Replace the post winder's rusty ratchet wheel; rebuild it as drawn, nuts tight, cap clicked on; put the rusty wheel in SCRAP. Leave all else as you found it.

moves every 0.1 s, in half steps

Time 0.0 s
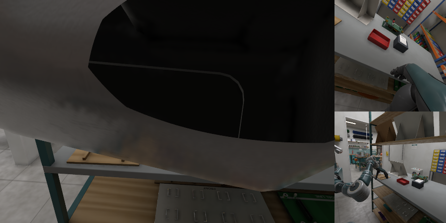C523 R550568338500600500530500595096t515488623i521606624m504606625r487607622l472604602e598554263

R497498499
E509501
E532503
E564507
E599510
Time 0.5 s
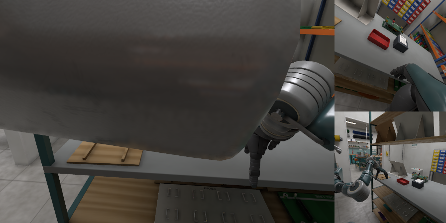C523 R550568338500600499530501595096t515488623i521606624m504606625r487607622l472604602e598554263

E626513
E642515
E644515
E632514
E608511
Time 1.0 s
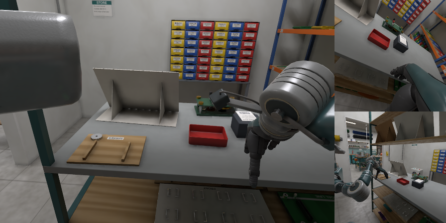C523 R550568338500600499530500595096t515488623i521606624m504606625r487607622l472604602e598554263

E572508
hold
hold
hold
hold
hold
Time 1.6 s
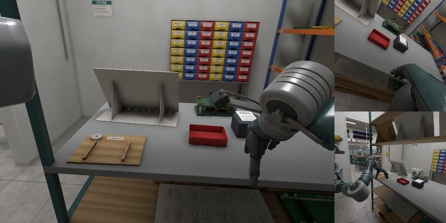C523 R550568338500600499530501595096t515488623i521606624m504606625r487607622l472604602e598554263

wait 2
R497496497
R497490497e501490496
R497478500e501480499
R497466500e501470499
R496458499e501462499
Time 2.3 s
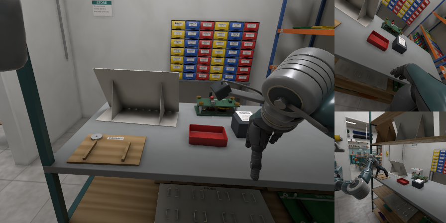C523 R550563338500600499530500595096t515488623i521606624m504606625r487607622l472604602e598550263

R497450497e501456499
R497440497e500450500
R499444499e500450500
R497452500e503452497
R497454500e503454497
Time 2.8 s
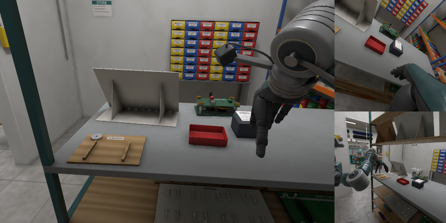C523 R550549338500600499530501595096t515488623i521606624m504606625r487607622l472604602e598537264

R497452497e501456499
R497452497e501456499
R497454497e501456496
R497456500e503458497
R497456500e501460499
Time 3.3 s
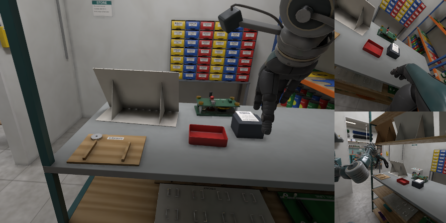C523 R550537338500600499530501595096t515488623i521606624m504606625r487607622l472604602e598526264

R497456500e501458499
R497452497e503454497
R497450497e501454496
R497460497e501462496
R496466499e501468499
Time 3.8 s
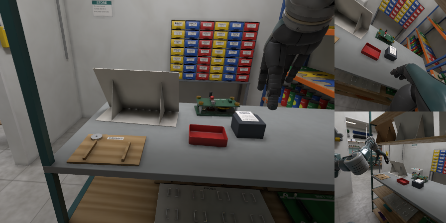C523 R550526338500600499530501595096t515488623i521606624m504606625r487607622l472604602e598514264

R497462500e501466499
R497458497e501462499
R497458497e503460497
R497460497e503458494
R496468499e503462494
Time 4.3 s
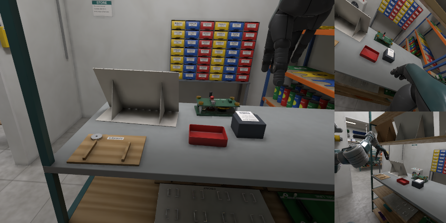C523 R550516338500600499530501595096t515488623i521606624m504606625r487607622l472604602e598504263

R496478499e503474494
R497488500e503492497
hold
hold
hold
hold
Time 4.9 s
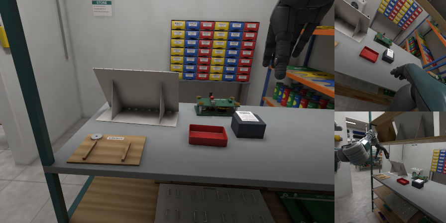C523 R550514338500600500530500595096t515488623i521606624m504606625r487607622l472604602e598500263

B500501499
R497498497 B499507497
B498516493
B497526489
B497535485
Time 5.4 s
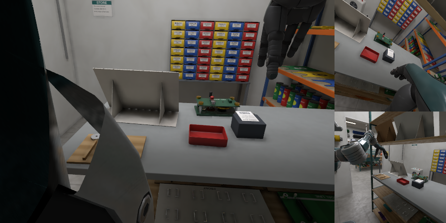C523 R545514338500600500532500595096t515488623i521606624m504606625r487607622l472604602e593500263

B496544482
B495551478
B495557475
B495562473
B494567472
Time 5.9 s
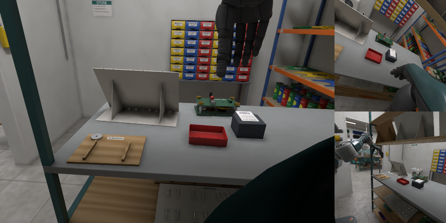C523 R526514338500600500540500592096t515488623i521606624m504606625r487607622l472604602e569500259

B494570470
B494572469
B494572469
B494571470
B494568470
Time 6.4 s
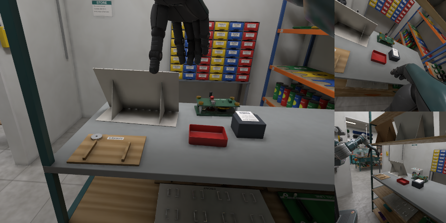C523 R501514342500600499550500587096t515488623i521606624m504606625r487607622l472604602e535500258

B494565471
B494561474
B495555477
B496548480
B496540482
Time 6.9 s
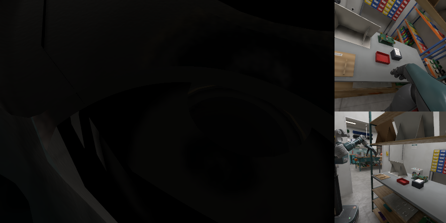C523 R482514346500600499558500582096t515488623i521606624m504606625r487607622l472604602e507500260

B497531486
B498522490
B499513494
B499506497
B497507494
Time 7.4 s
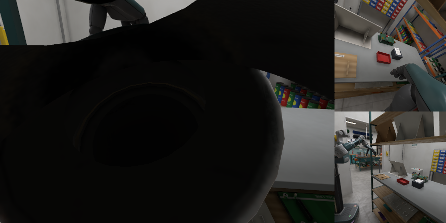C523 R477514347500600499560501580096t515488623i521606624m504606625r487607622l472604602e498500261

B494515487
B491527477
B488537469
B485546462
B483553456
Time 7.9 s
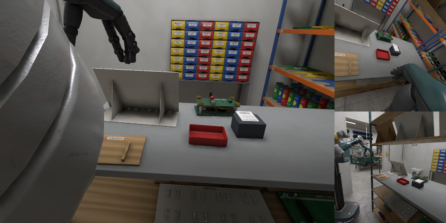C523 R467514343500600499568500574096t515488623i521606624m504606625r487607622l472604602e482500256

B482558450
B482563446
B481566444
B480568443
B480568442
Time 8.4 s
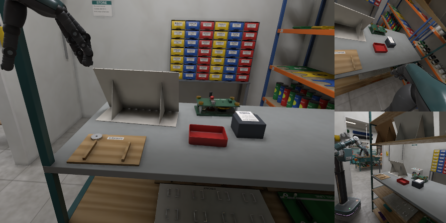C523 R447514336500600500581500559096t515488623i521606624m504606625r487607622l472604602e445500248

B480566443
B481563446
B482559450
B484553454
B486546460
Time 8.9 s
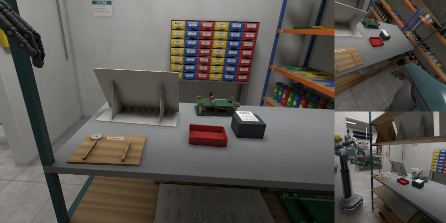C523 R427514334500600500590500543096t515488623i521606624m504606625r487607622l472604602e408500247

B488538467
B490529475
B493519483
B496509492
B498505496
